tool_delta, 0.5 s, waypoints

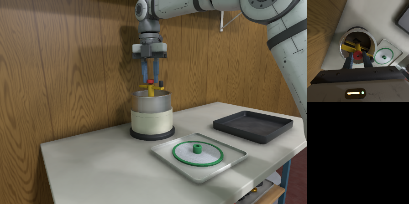R -11 67 656, 1 100 -1, 95 -1 -32, 28. Camera 262, -1 22 98, 100 3 0

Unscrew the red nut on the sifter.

R500500499499500404493
